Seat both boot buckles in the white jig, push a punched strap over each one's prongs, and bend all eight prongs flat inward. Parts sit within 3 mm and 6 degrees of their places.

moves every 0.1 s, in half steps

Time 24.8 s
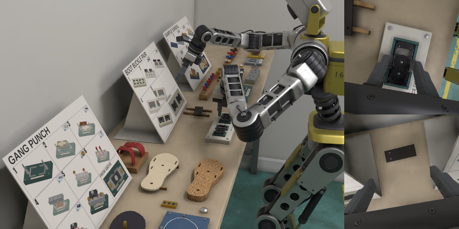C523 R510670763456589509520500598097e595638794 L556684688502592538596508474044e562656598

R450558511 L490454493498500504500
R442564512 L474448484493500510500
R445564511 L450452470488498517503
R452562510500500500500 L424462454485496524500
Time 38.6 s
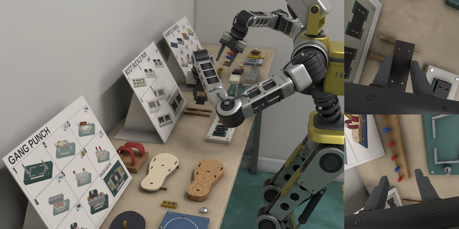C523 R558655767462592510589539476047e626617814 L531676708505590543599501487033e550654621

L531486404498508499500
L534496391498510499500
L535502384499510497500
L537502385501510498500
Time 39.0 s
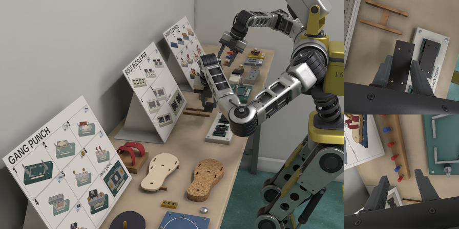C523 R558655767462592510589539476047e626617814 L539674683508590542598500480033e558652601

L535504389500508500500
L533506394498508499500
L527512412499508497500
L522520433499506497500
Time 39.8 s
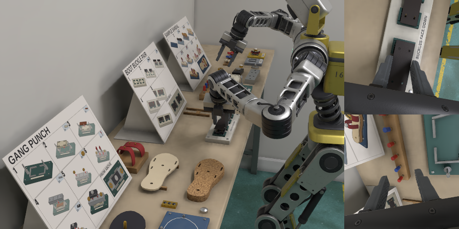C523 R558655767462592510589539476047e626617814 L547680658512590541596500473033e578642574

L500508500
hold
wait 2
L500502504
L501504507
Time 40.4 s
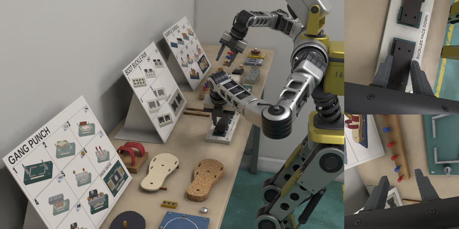C523 R558655767462592510589539476047e626617814 L547682658511590541596500473033e578642575

L501504507
L501504507
L502506505
L501510503
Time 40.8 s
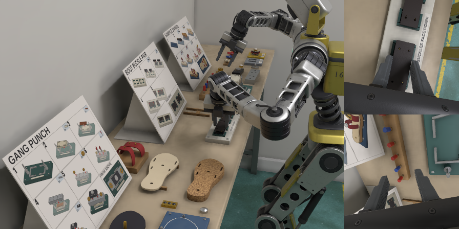C523 R558655767462592510589539476047e626617814 L548683660511590541596500473033e578643576

L500512500
L500510500
L500510500
L500508500
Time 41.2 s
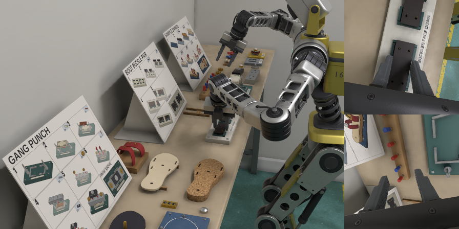C523 R558655767462592510589539476047e626617814 L548685660511590541596500473033e578644576

L500506500
hold
hold
L500500500
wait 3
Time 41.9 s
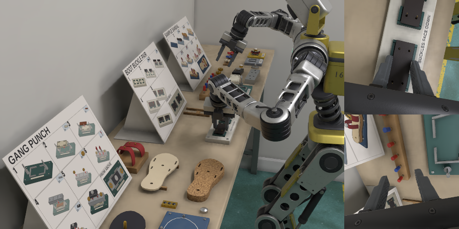C523 R558655767462592510589539476047e626617814 L548685660511590541596500473033e578644576

L500500500500500500511
hold
hold
hold
L500498500
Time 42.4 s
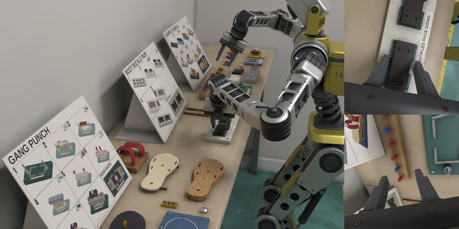C523 R558655767462592510589539476047e626617814 L548685660511590541596500473044e578644576

L500492500
L498486495493500501486
L497486486480500506500
L494490478467500510500
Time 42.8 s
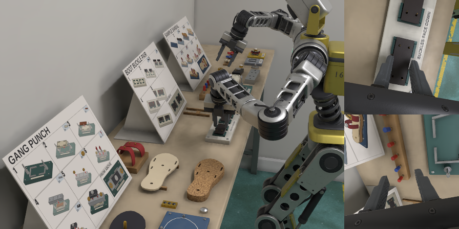C523 R558655767462592511589539476047e626617814 L547683658509594532596500473030e576644577

L491496470458500512500
L490500467455500513500
L492504473460500511500
L495508482473500508500e476498520
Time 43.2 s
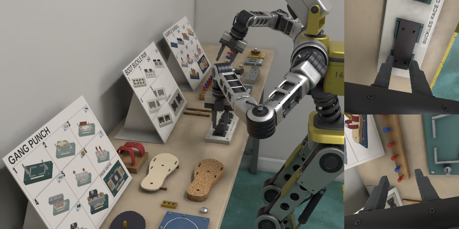C523 R558655767462592511589539476047e626617814 L546683652501600503596500473030e569646583

L497512492e489490506
L499510497496500500470e496492498
hold
L500502500500500500500
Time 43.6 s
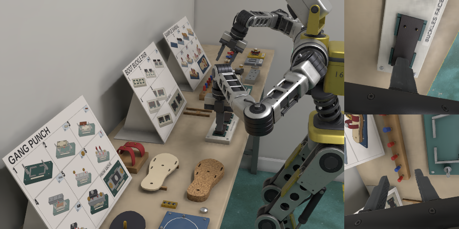C523 R558655767462592510589539476047e626617814 L545684651500600500596500473000e567644584

hold
L500502500
L500506500
L500512500
L500516500
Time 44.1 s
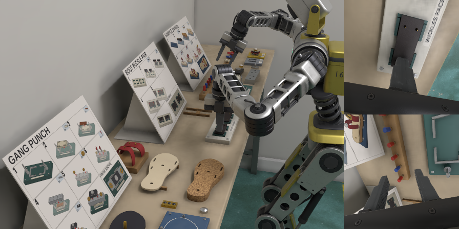C523 R558655767462592510589539476047e626617814 L545685651500600500596500473000e567644584

L502516501
L502514501
hold
hold
L502502501
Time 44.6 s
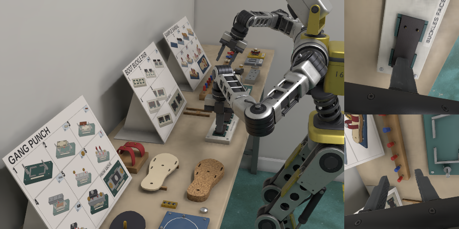C523 R558655767462592510589539476047e626617814 L545685651499600500596501473000e567645584

L504492506501500498530
L510484528e476492520
L515480552e459490539
L516490564e453486549
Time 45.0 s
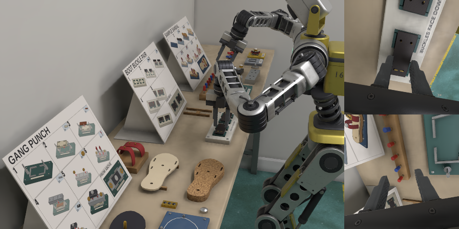C523 R558655767462592511589539476047e626617814 L548682659500600500596500473030e563644588

L518504560e458486547
L512510538e476494531
L504512515500500500500e493502512
hold
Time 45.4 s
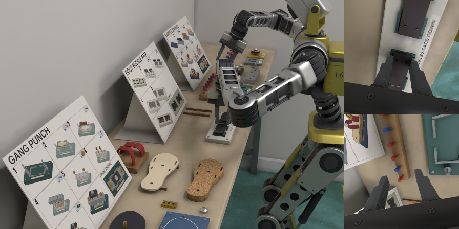C523 R558655767462592511589539476047e626617814 L549684666500600500596500474030e557642595

L500504500
hold
L500500500500500500470
hold
hold
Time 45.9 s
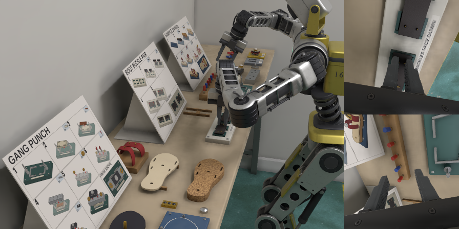C523 R558655767462592510589539476047e626617814 L549684666500600500596500474012e557642595

hold
L500504500
L500508500
L501512498
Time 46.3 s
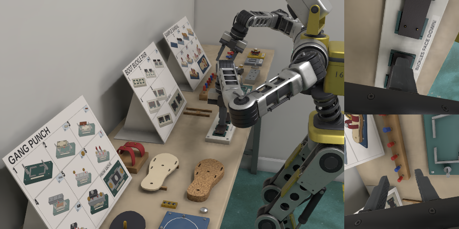C523 R558655767462592510589539476047e626617814 L549685666500600500596500474000e557643595

L501514498
L501516498
hold
hold
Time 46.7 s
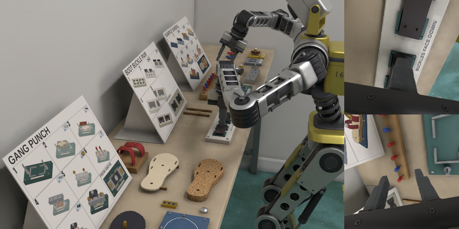C523 R558655767462592510589539476047e626617814 L549685666499600500596501474000e557643595

L501506498
L502498501498500499530
L503486512
L510478528e478488525
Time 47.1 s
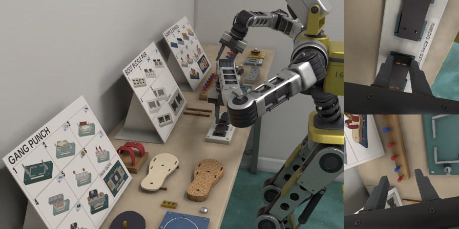C523 R558655767462592511589539476047e626617814 L550683667500600500596500474030e556643596

L513484549e468484545
L517494562e464484558
L515504557e470484550
L511510540
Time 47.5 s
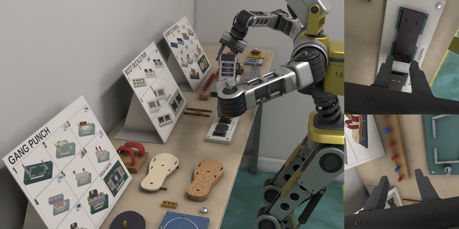C523 R558655767462592511589539476047e626617814 L553683678500600499596500474030e549639607

L505512518
L502510505
L500506500
hold
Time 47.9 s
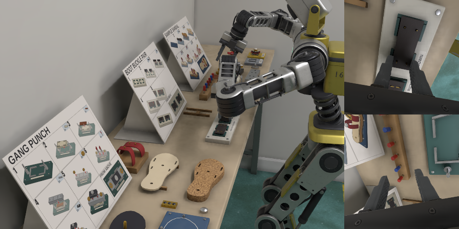C523 R558655767462592510589539476047e626617814 L553685680500600499596500474030e548640609

L500500500
L500500500502500501470
hold
hold
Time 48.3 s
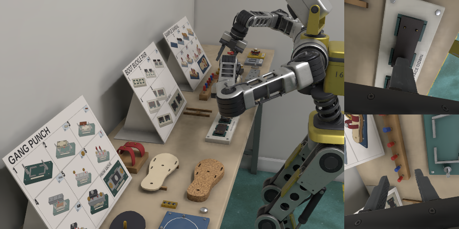C523 R558655767462592510589539476047e626617814 L553685680499600500596501474000e549640609

hold
hold
L500504500
L500510500
L500514500
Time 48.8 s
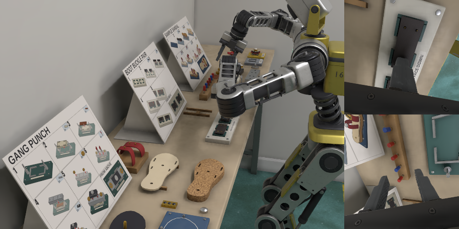C523 R558655767462592510589539476047e626617814 L553685680499600500596501474000e549640609

L500516500
L500514500499500497500
hold
hold
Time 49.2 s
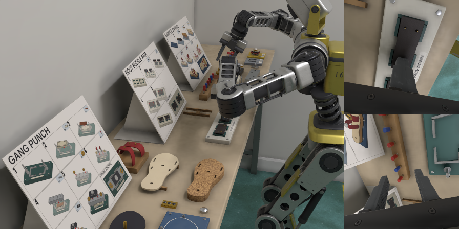C523 R558655767462592510589539476047e626617814 L553685680500600500596500474000e549640609

L500502500
L502492505500500500530
L508484527
L516480553
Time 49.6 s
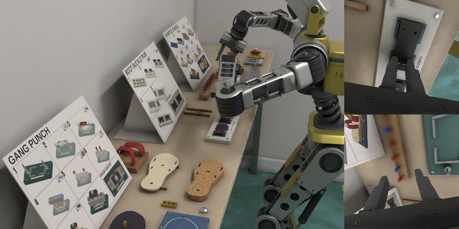C523 R558655767462592511589539476047e626617814 L554684683500600500596500474030e548640612

L520490565e476480570
L518504560e481480564
L510510537
L504512515
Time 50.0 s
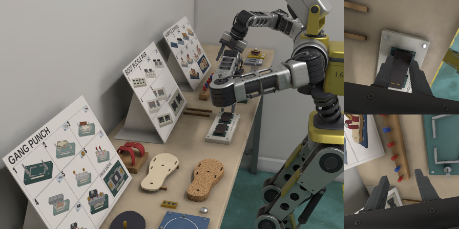C523 R558655767462592511589539476047e626617814 L557683694500600500596500473030e544638624

L499510502
L500504500
hold
L500500500500500500470
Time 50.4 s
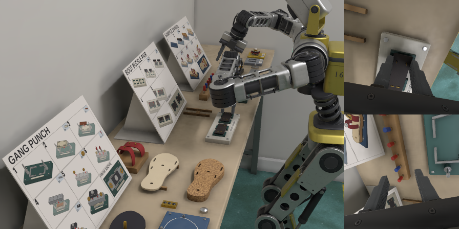C523 R558655767462592510589539476047e626617814 L557685695500600500596500474030e544638624

hold
hold
hold
hold
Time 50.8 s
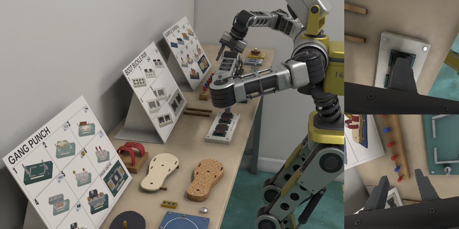C523 R558655767462592510589539476047e626617814 L557685695500600500596500474000e544638624

L500504500
L500510500
L500514500
L501516498
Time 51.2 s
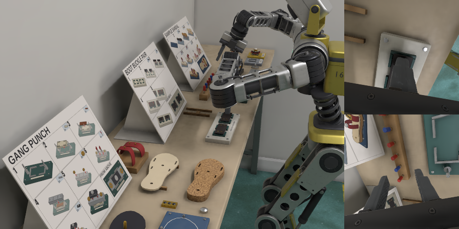C523 R558655767462592511589539476047e626617814 L557685695499600500596501474000e544639624

hold
L501514498
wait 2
L501510498
L501502498
L501486498
L500468496501500498540
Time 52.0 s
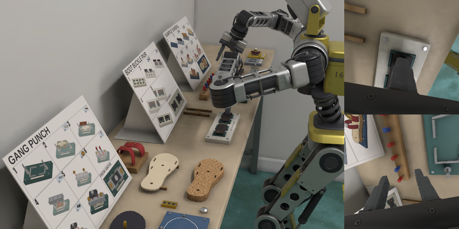C523 R558655767462592510589539476047e626617814 L557684694500600500596500474000e544638624

L496450489507500499540
L494440480512500497540
L489436465518500495533
L488434453525500493500
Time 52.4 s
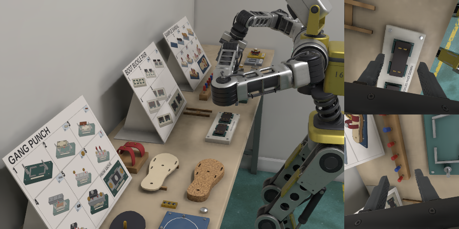C523 R558655767462592510589539476047e626617814 L556672690502600508596500474070e545634616

L484434445530500491500
L483438443533500490500
L486446446528500490500
L487454455523500492500
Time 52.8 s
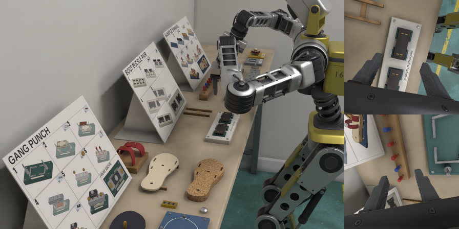C523 R558655767462592510589539476047e626617814 L553659678508595531597500474070e554631594

L491466470518500495500
L494478480512500497500
hold
L499498497
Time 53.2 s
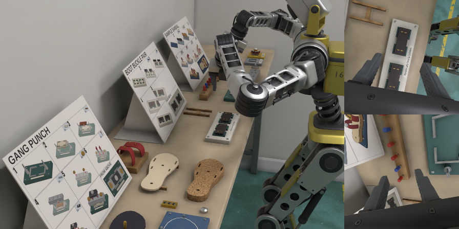C523 R558655767462592510589539476047e626617814 L552654673510591540596501474070e560629586

hold
hold
hold
hold
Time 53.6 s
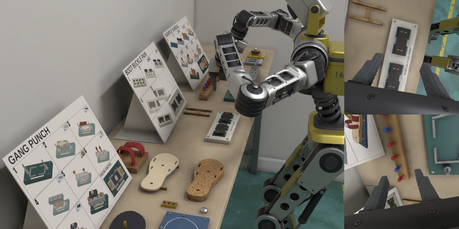C523 R558655767462592510589539476047e626617814 L552654673510591539596500474070e560629586

hold
hold
hold
hold
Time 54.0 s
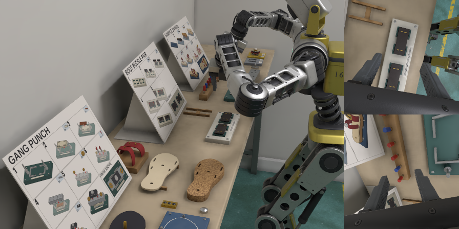C523 R558655767462592510589539476047e626617814 L552654673510591539597500474070e560629586

done
